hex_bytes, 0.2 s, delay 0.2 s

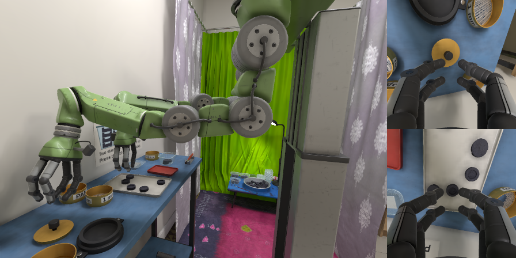R -265 264 705, 0 100 0, -2 0 -100, 25, tips 19 -20 146, 18 20 147, -18 20 146, -18 -20 146. L -349 245 433, -8 95 -32, -24 -33 -92, 21, tips 18 19 146, 18 -19 146, -18 -19 146, -18 19 146. Base. Camera 338, 0 15 99, 100 -3 0

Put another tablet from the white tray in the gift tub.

800800800800800800CDC8008008008008008008008008008008008008037FD7FB800800800D4C800800800800800800800800800800800800800800800
